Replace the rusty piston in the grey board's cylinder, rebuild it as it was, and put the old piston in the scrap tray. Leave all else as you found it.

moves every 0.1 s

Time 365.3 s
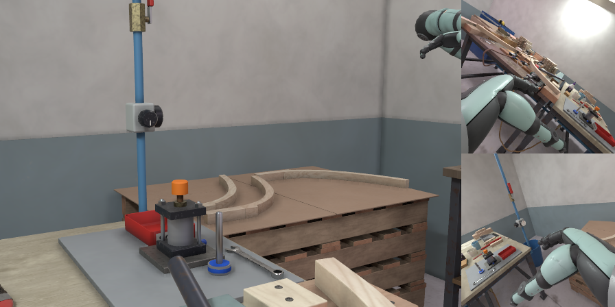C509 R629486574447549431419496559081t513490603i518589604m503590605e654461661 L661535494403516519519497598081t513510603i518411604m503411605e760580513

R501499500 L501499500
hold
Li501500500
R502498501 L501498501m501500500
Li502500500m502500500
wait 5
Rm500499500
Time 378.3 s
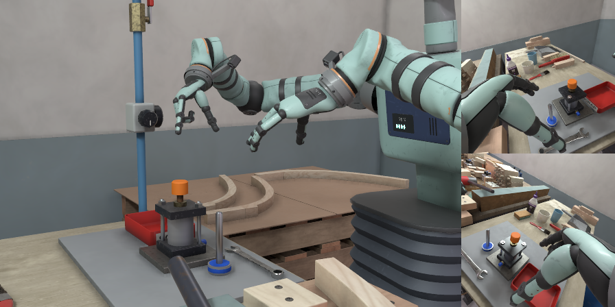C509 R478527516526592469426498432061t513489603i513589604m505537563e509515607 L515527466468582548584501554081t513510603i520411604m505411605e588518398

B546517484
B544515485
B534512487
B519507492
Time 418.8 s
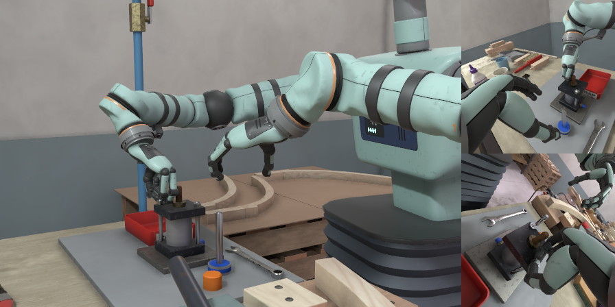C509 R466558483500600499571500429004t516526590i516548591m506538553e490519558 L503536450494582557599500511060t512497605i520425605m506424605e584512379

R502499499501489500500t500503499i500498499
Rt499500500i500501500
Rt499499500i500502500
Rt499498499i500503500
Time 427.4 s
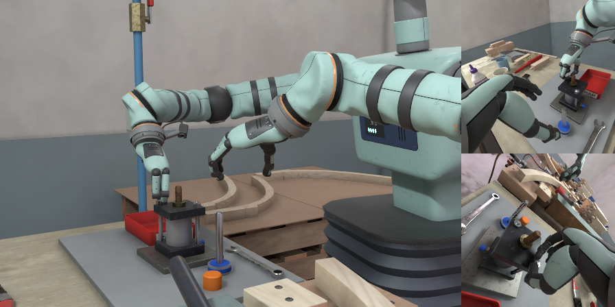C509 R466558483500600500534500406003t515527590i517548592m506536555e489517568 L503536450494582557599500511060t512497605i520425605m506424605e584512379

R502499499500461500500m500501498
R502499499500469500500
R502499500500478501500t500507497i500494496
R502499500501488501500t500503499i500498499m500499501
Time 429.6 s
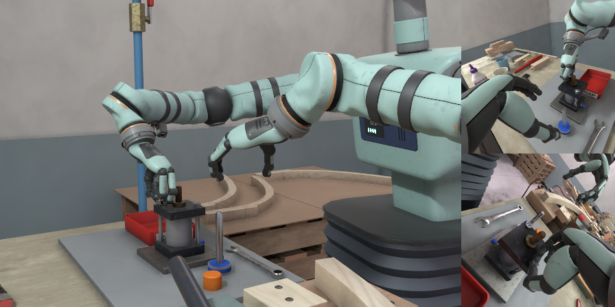C509 R466557482499600501555501417011t514523591i515556592m506537562e489517562 L503536449494582557599500511060t512497605i520425605m506424605e584512379

R500497502500543500500
R500498502499545500500
R501499502499545500500
R501498501499545500500
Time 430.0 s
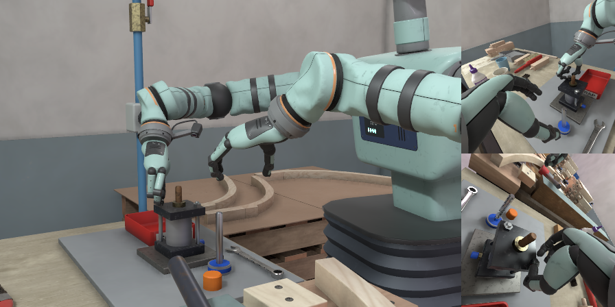C509 R466557483500600501492501400010t514524590i514556592m506537562e489513575 L503536450494582557599500511060t512497605i520425605m506424605e584512379

R500498501499546500500
R500498501500546500500
R500499501500544500500
R500499501499541500500t500502501i500497500
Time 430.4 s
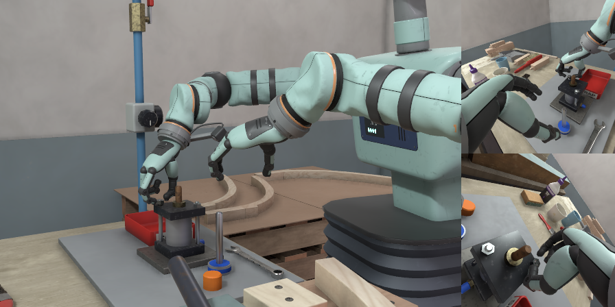C509 R465557483500600501431501428010t514524590i514556592m506537562e489507574 L503536450494582557599500511060t512497605i520425605m506424605e584512379

R501500501499534500500t500504501i500495500
R501500501500524500500t500504500i500495500
R501499501500512500500i501495500
Rt500500499i501495500
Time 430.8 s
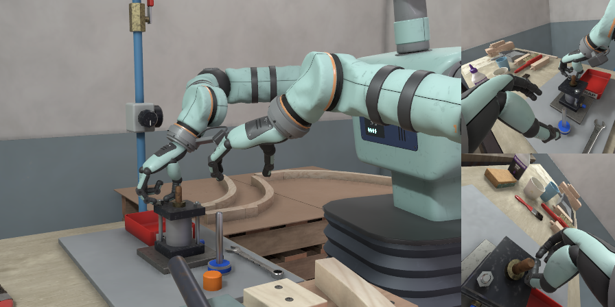C509 R465558483500600500410500457004t514527591i515551592m506537562e488506569 L503536449494582557599500511060t512497605i520425605m506424605e584512379

R501499502500501500500t500497500i500498500
R501499502500499500500t500501499i500497498
R501499501500493500500t501505498i501494496m500500497
R501498501500485500500t501508496i502491494
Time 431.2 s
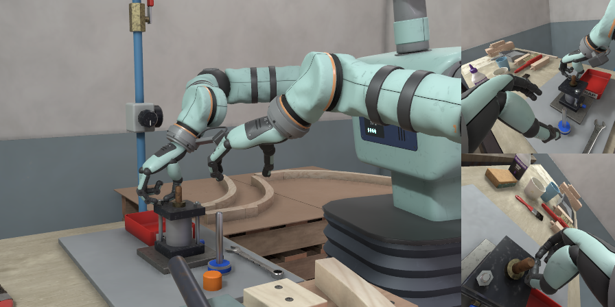C509 R465558483500600500411500454004t515527590i515549592m506537561e488506569 L502536449494582557599500511060t512497605i520425605m506424605e584512379

R501498501500475500500i502492496
R501498501500468500500t501508497i502491496m500500497
R501498501500464500500
R501498500499462500500m500500497
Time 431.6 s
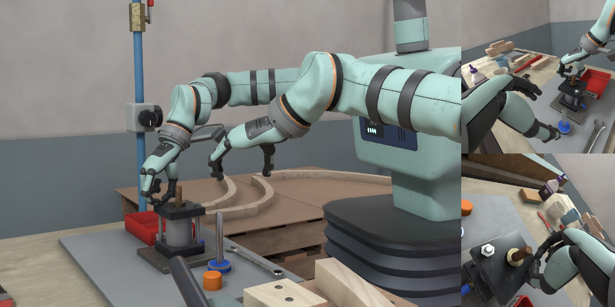C509 R465558483500600501440501420003t515527590i516549592m506537557e489508575 L503536450494582557599500511060t512497605i520425605m506424605e584512379

R501499500499461500500t501508496
R501499500499461500500t501509496m500500498
R501499500500461500500
R501499499500461500500m500500498
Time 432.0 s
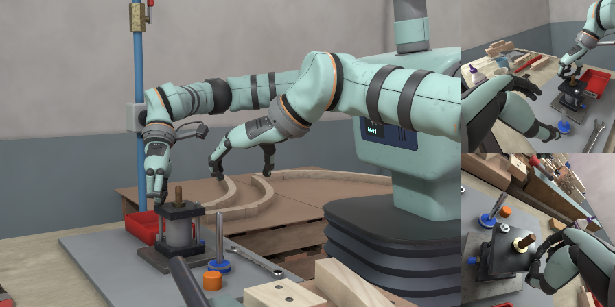C509 R466558483500600501495501400003t515527590i517548592m506537555e489512575 L503536450494582557599500511060t512497605i520425605m506424605e584512379

R501499499499461500500
R501499499499460500500
R502499499500462500500m500501499
R502499499500465500500
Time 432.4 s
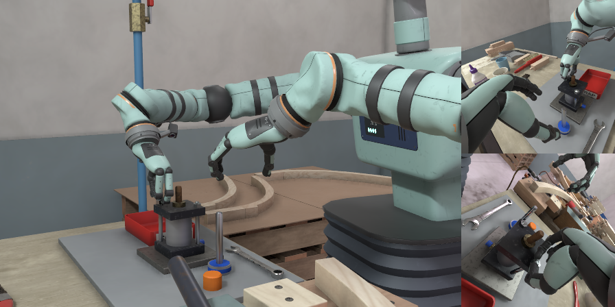C509 R466557483500600500551500414003t515527590i517548592m506537554e489516564 L503536450494582557599500511060t512497605i520425605m506424605e584512379

R502499499500471500500
R502499499500479500500t500507497i500494497
R502499499501489500500t500502499i500498499
Rt500499500i500501500
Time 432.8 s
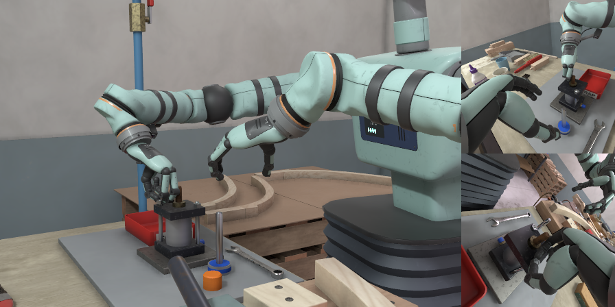C509 R466557483500600499575499434004t515526590i516548592m506538553e489515554 L503536450494582557599500511060t512497605i520425605m506424605e584512379

Rt500499500
Rt499498500i500503500
Rt499498500i500503500
Rt499495501i500507500m500499502
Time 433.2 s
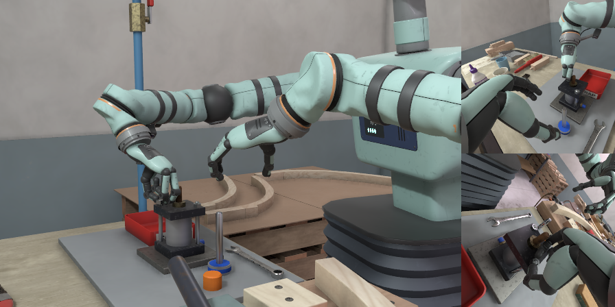C509 R466558482500600500576500435008t515524591i516550592m506538553e489515554 L503536450494582557599500511060t512497605i520425605m506424605e584512379

Rt499496500i499506500m500499504
Rm500500505
Rt500501499i499501500m500500505
Rt500503500i499500500m499500505
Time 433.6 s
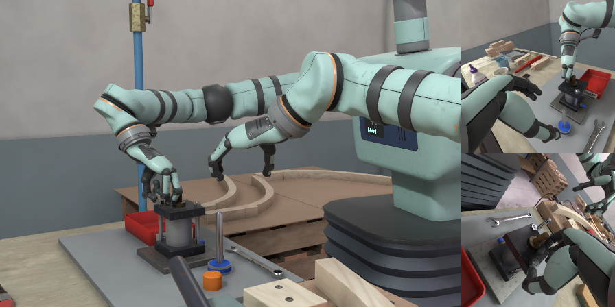C509 R466558482500600500576500435014t514520591i515556592m506537558e489515554 L503536449494582557599500511060t512497605i520425605m506424605e584512379

Rt500503500
Rm500500503
hold
hold
R501498501500517501500
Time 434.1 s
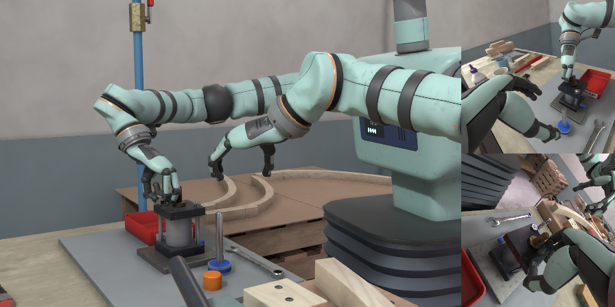C509 R466558482500600500576500435011t514523591i515556592m505537562e489515554 L503536449494582557599500511060t512497605i520425605m506424605e584512379

R500497502500535501500
R500497503500544500500
R500497503499549500500e499491537
R500498502499551500500
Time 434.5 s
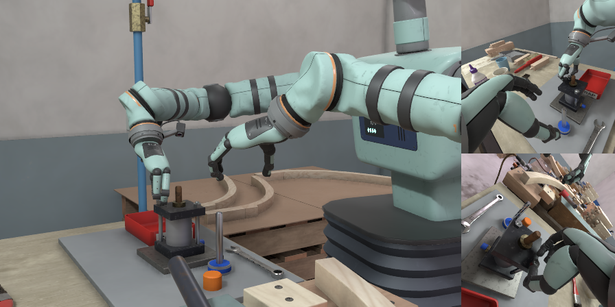C509 R466557483500600501522501402011t514523591i515556592m506537562e489514571 L503536450494582557599500511060t512497605i520425605m506424605e584512379

R501498501499552500500
R501499501500552500500
R501499501500551500500t500502500i500497500
R500499501499547500500t500504500i500495500
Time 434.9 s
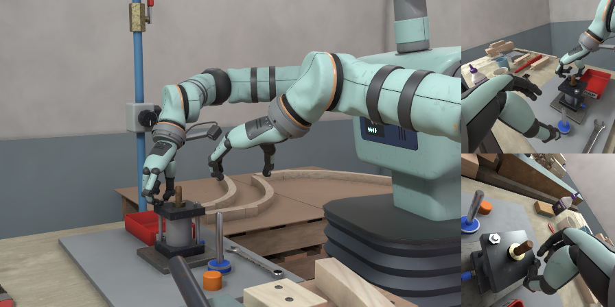C509 R466557483500600502456502410011t514523591i515556592m506537562e489505576 L503536450494582557599500511060t512497605i520425605m506424605e584512379

R500499501499540501500t500504500
R500499501500524501500t500503500i500495500
R501499501500508500500t500502500i500495500
Rt500500499i501495500
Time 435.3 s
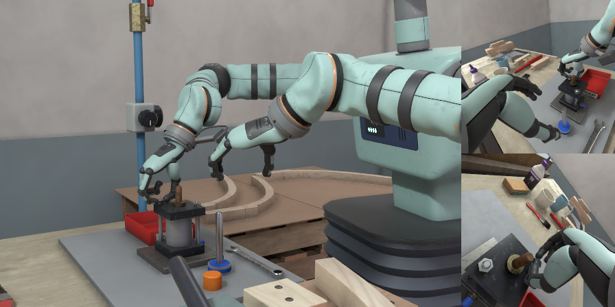C509 R466558483500600500419500441004t514527591i515550592m506537562e488503571 L503536449494582557599500511060t512497605i520425605m506424605e584512379

R501498502500499500500i500498499
R501499501500492500500t501502498i501496497m500500497
R501499501500484500500t501504498i501494496
R501498501500474500500t500505498i501494496
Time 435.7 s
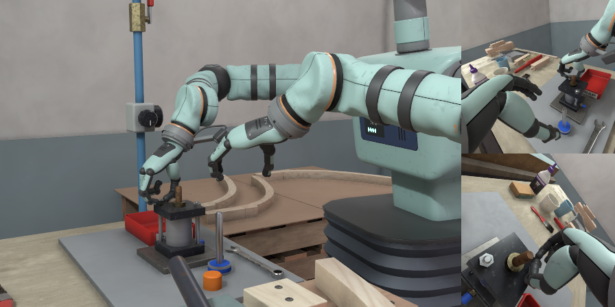C509 R466558483500600501427500431004t515527590i515549592m506537560e488504573 L503536449494582557599500511060t512497605i520425605m506424605e584512379

R501498501500466500500m500500497
R500498501499462500500t500506497i501494496
R499498502499460500500t500507497i501494497m500500497
R499498502499459500500m500500497
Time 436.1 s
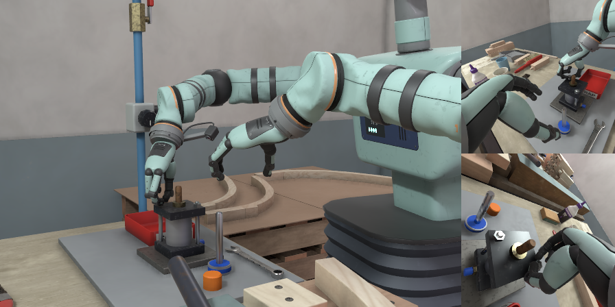C509 R466558483500600501474501403002t516528590i516548591m506537557e489507576 L503536449494582557599500511060t512497605i520425605m506424605e584512379

R499498501499459500500t499509496i502492497
R499499500499458500500m500500498
R499499500500458500500m500500498
R500499499500460500500
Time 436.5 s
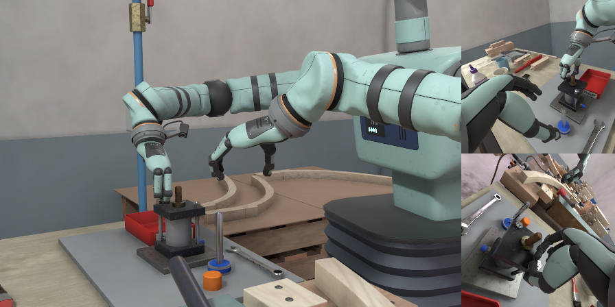C509 R466557483499600500536501407001t518528590i518546591m506537554e489513568 L503536450494582557599500511060t512497605i520425605m506424605e584512379

R500499499500463500500
R501499499500470500500
R501499498500478500500t497507497i499495497
R501499499500488500500t499502499i500498499
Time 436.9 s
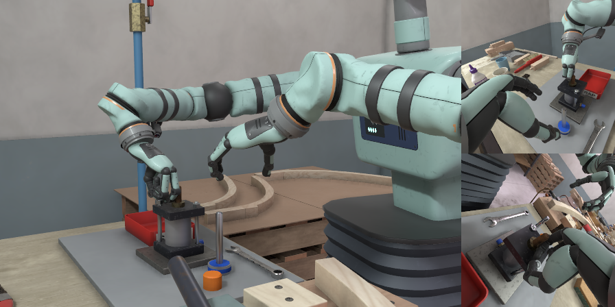C509 R466557483499600500573500432001t518528590i517546591m506537554e489514556 L502536450494582557599500511060t512497605i520425605m506424605e584512379

Rt500499500i501501500
Rt500498500i501502500
Rt499498500i501503500
Rt498497500i500504501
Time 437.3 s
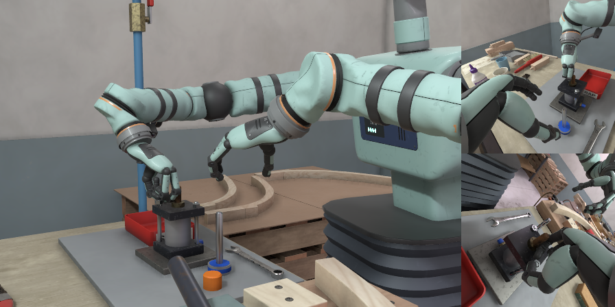C509 R466557482500600500575500434003t519526590i518546591m506537554e489514555 L502536449494582557599500511060t512497605i520425605m506424605e584512379

Rt498494500i500509501m500500501
Rt496494500i499511501m500499505
Rt496496500i497510501m500499506
Rt498501500i497508500m500499506
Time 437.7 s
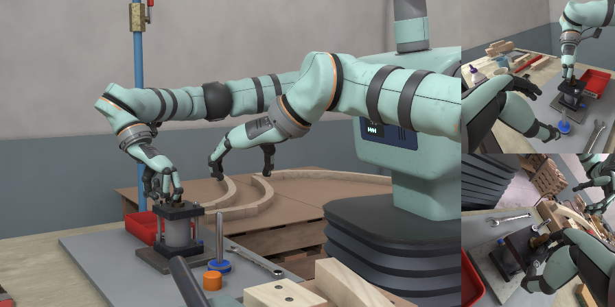C509 R466557482500600500575500434013t516520590i517556591m506536558e489514555 L503536449494582557599500511060t512497605i520425605m506424605e584512379

Rt499503500i496505500m500500504
hold
Ri498501501m500501502
Ri499498501
Ri499497501
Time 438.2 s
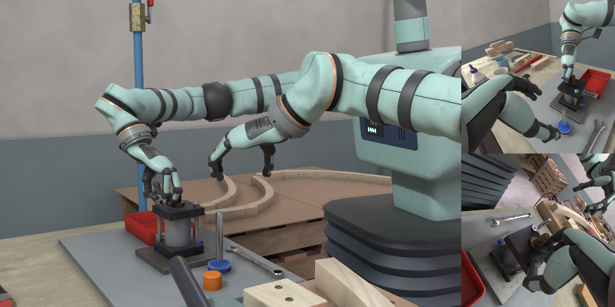C509 R466557482500600500575500434013t515523590i514560592m506537562e489514555 L503536449494582557599500511060t512497605i520425605m506424605e584512379

Ri499497500
R501499501i499497500
R501498501500505500500
R501497501500513500500i500498499
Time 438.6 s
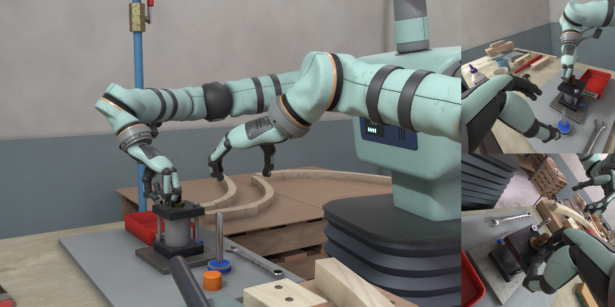C509 R466557482499600500573500432012t515523590i514557592m506537562e489514556 L503536449494582557599500511060t512497605i520425605m506424605e584512379

R500497501500524500500
R500497501500534500500
R500498502500541500500
R500498502499545500500
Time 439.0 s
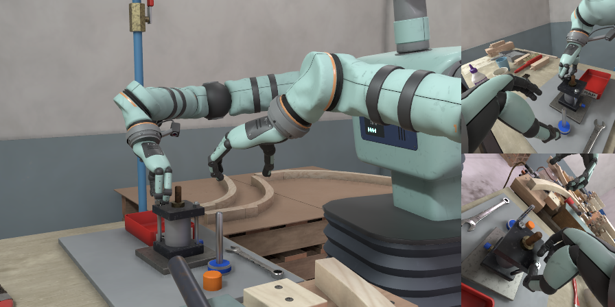C509 R466557482499600501533501406011t515523590i514555591m506537562e489513568 L503536450494582557599500511060t512497605i520425605m506424605e584512379

R500498501499547500500
R500498501499546500500
R500498501500546500500
R500499501500547499500
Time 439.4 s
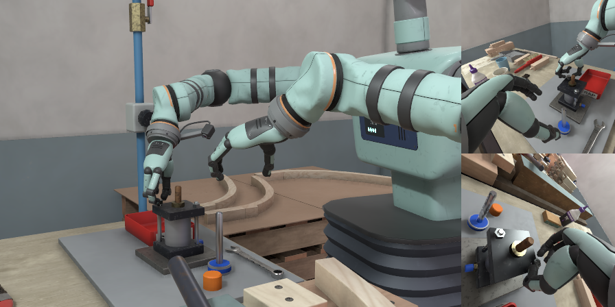C509 R466557483500600501464501407010t515523590i514555591m506537562e489505576 L503536450494582557599500511060t512497605i520425605m506424605e584512379

R500498501499546500500
R500498500499545501500
R500499500500539501500t500504500i500496500
R500500501500529500500
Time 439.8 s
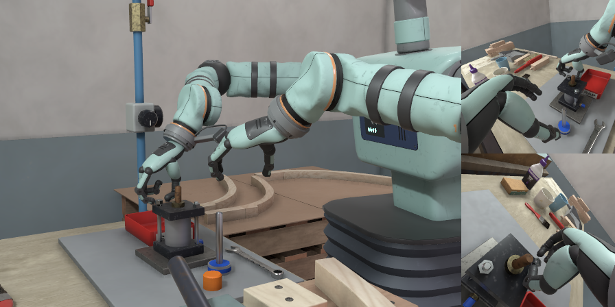C509 R465557483500600500415500447010t515524590i515555591m506537562e488501569 L503536450494582557599500511060t512497605i520425605m506424605e584512379

R501500501500518500500i500496500
R501499501500508500500t500502500i501495500
Rt500502500
Ri500501500
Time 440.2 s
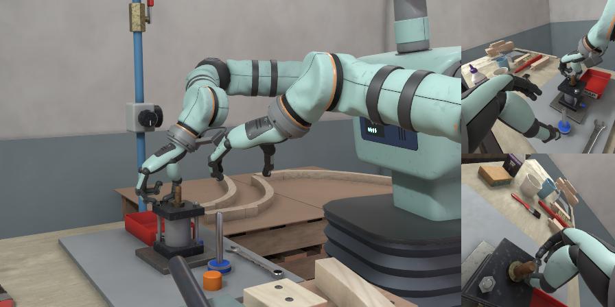C509 R465557483500600500408500462004t515527590i515550592m506537562e488500566 L503536449494582557599500511060t512497605i520425605m506424605e584512379

R501498501500496500500t500499499i500499499
R501498501500489500500t500502498i500495497m500500498
R501499501500480500500t501506497i502491496m500500497
R501499501500470500500t501507497i502491496e501505517
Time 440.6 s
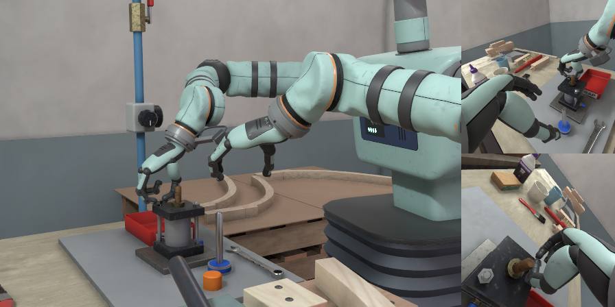C509 R465557483500600500413500451003t515528589i515550591m506537561e488501569 L503536449494582557599500511060t512497605i520425605m506424605e584512379

R501499501500464500500t501508497i502491496m500500497
R501499500499461500500i501491496
R501499500499460500500m500500497
R501499500499460500500
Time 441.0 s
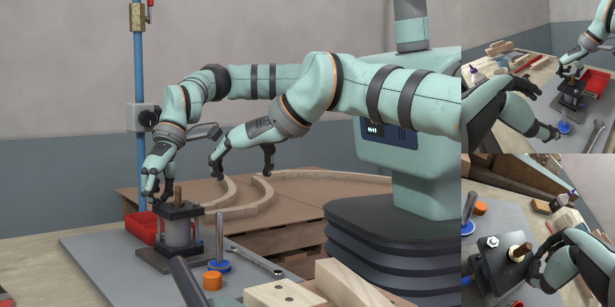C509 R465557482500600501458501409003t515528590i516549592m506537558e489504575 L503536450494582557599500511060t512497605i520425605m506424605e584512379

R500499500500460500500
R500499499500460500500m500500498
R501499499499459500500
R502500499499459500500
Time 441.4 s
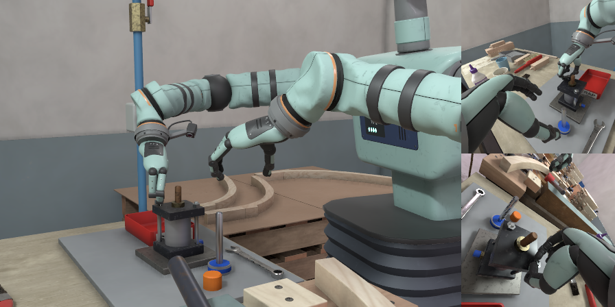C509 R465557482500600501509501400003t516527590i516548591m506537556e489510571 L503536450494582557599500511060t512497605i520425605m506424605e584512379

R502500499500460500500m500500498
R502500499500462500500
R502500499500467500500
R502500499500475500500
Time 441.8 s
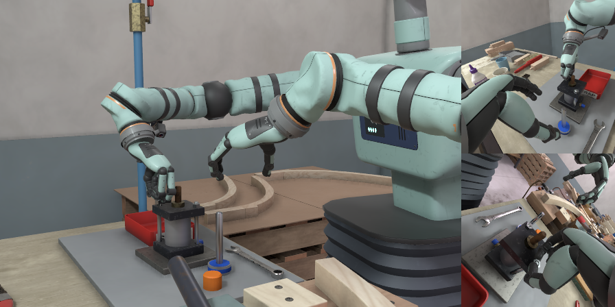C509 R466557482500600499563500422003t516527590i516548591m506537554e489513558 L503536450494582557599500511060t512497605i520425605m506424605e584512379

R502500498501484500500t500505498i501496498
R502500498501493500500t499500500i500500501
Rt500499500i500501500
Rt499499500i499503500
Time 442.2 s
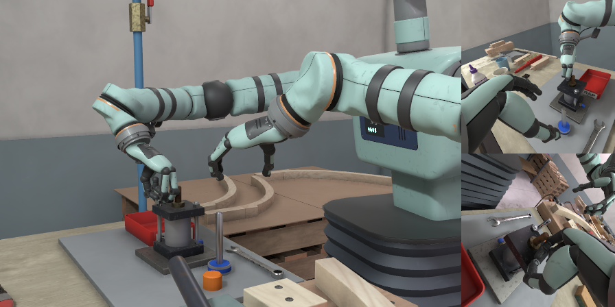C509 R466557482500600499577500436005t517525591i516548592m506537553e489513553 L503536450494582557599500511060t512497605i520425605m506424605e584512379

R502499500t499498500i499503500
Rt499497500i500504500
Rt499496500i500504500
hold
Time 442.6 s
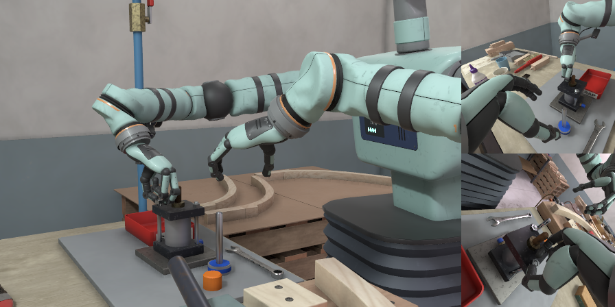C509 R466557482500600500577500436010t516522591i516552591m506537553e489513553 L503536449494582557599500511060t512497605i520425605m506424605e584512379

hold
Rt499501500i499502500m500500504
Rt499503500i499502500m500500505
Rm500499506
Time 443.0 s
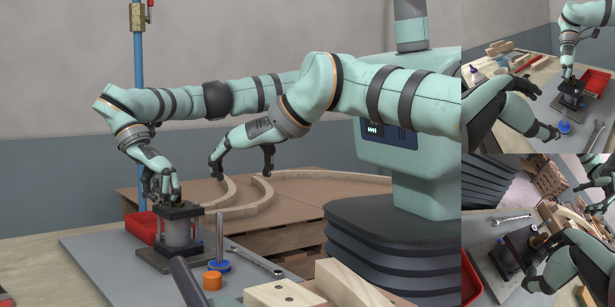C509 R466557482500600500577500436012t515521591i515554591m506537555e489513553 L503536449494582557599500511060t512497605i520425605m506424605e584512379

Rm499500505
hold
Rt499501499
R501498501500505500500m500500501
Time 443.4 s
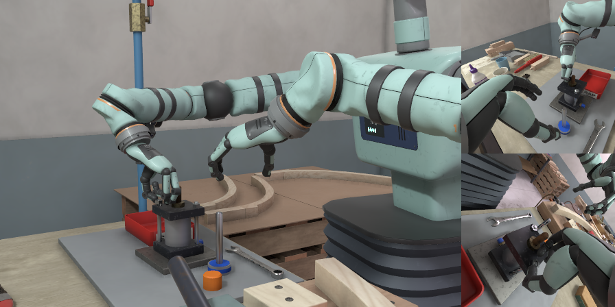C509 R466557482500600500577500436011t515522591i514556591m505537561e489513553 L503536449494582557599500511060t512497605i520425605m506424605e584512379

R501497501500513500500
R500497501500524500500
R500498502500535500500t500501500
R500498502500543500500e498493537
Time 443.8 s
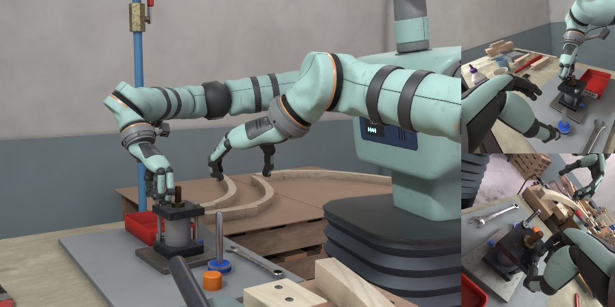C509 R465557482500600501550501413011t514523590i514556591m505536562e489513563 L503536449494582557599500511060t512497605i520425605m506424605e584512379

R500498502499547500500
R500498502499547500500
R500498502499547500500
R501499501500548500500
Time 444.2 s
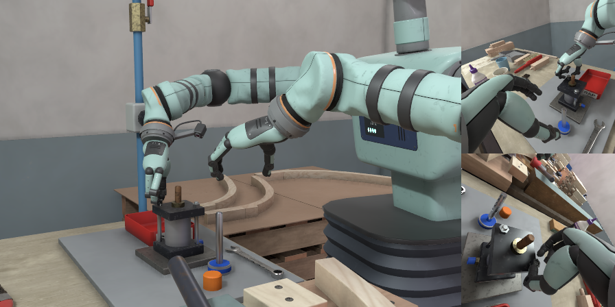C509 R465557482500600501481501402010t514523590i514556591m505536562e489505575 L503536450494582557599500511060t512497605i520425605m506424605e584512379

R501499501500549500500m500500501
R500498501499547500500
R500498501499546500500
R500498501500540500500t500504500i500495500
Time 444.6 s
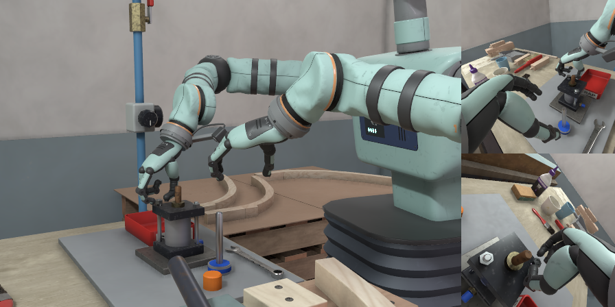C509 R465557483501600500427501432010t514524590i514556591m505536562e488498571 L503536449494582557599500511060t512497605i520425605m506424605e584512379

R500499501500530501500
R501500501500519501500t500504500
Ri500495500
Ri500497500
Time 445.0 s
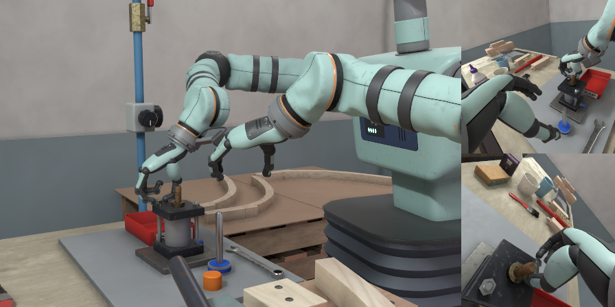C509 R465557483500600500406500465004t514527591i515551592m505536562e488496565 L503536449494582557599500511060t512497605i520425605m506424605e584512379

Rt500499500i500501500
R501499502501496500500t501500499i501497498m500500499
R501499501500489500500t501504497i502493496m500500498
R501498501500480500500t501507496i502490495m500500497
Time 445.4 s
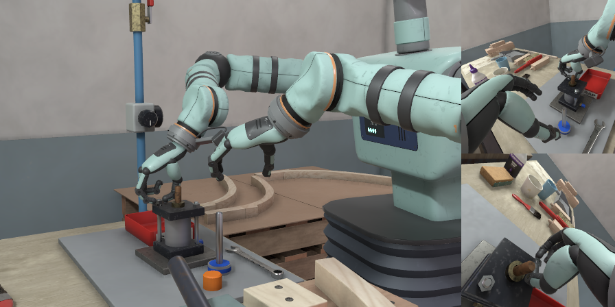C509 R465557483500600500409500458003t515528590i516550591m505536561e488497566 L503536449494582557599500511060t512497605i520425605m506424605e584512379

R501498501500470500500i501492496m500500497
R501498501499463500500t500508497i501490496m500500497
R501498501499460500500m500500497
R500498501500459500500
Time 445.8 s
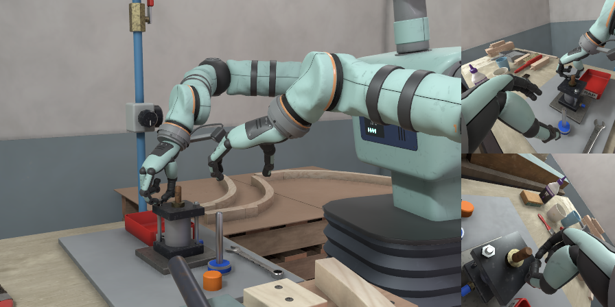C509 R465557482500600500436500423003t515528590i515550592m505536558e488500574 L503536450494582557599500511060t512497605i520425605m506424605e584512379

R500499500500459500500i502491495m500500497
R500499500499459500500
R500499500499459500500
R500499500499459500500t501509496m500501498
